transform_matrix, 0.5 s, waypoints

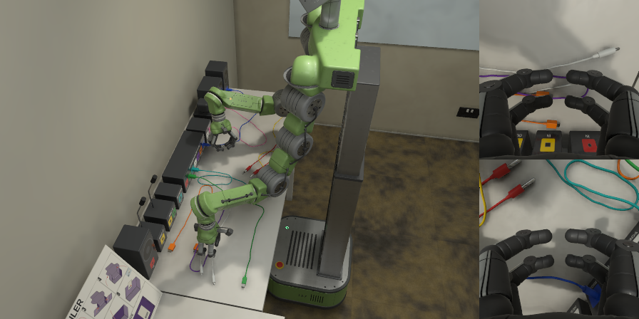R 439 1 935, -17 24 -96, 82 57 0, 14, tips 18 -15 131, 18 15 130, -18 15 131, -18 -15 130. L 350 526 924, 0 0 -100, 0 100 0, 14, tips 19 15 130, 18 -15 130, -18 -16 130, -18 15 130. Base. Camera -19 1357 2249, 20 -69 -70, -97 -24 -4
right matrix: -0.544 0.823 -0.166 0.439 0.787 0.569 0.238 0.001 0.290 -0.001 -0.957 0.935; gripper: 0.014; thumb: 0.018 -0.015 0.131; index: 0.018 0.015 0.130; middle: -0.018 0.015 0.131; ring: -0.018 -0.015 0.130
left matrix: -1.000 -0.005 0.003 0.350 -0.005 1.000 -0.002 0.526 -0.003 -0.002 -1.000 0.924; gripper: 0.014; thumb: 0.019 0.015 0.130; index: 0.018 -0.015 0.130; middle: -0.018 -0.016 0.130; ring: -0.018 0.015 0.130
base: 0.000 0.000 0.000

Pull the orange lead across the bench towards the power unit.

right matrix: -0.371 0.919 -0.134 0.418 0.862 0.395 0.318 0.148 0.345 0.002 -0.939 0.933; index: 0.018 0.015 0.131; middle: -0.018 0.016 0.131
left matrix: -1.000 -0.004 0.004 0.350 -0.004 1.000 -0.002 0.526 -0.004 -0.002 -1.000 0.924; index: 0.018 -0.016 0.131; middle: -0.018 -0.015 0.130; ring: -0.018 0.016 0.131
base: 0.000 0.000 0.001
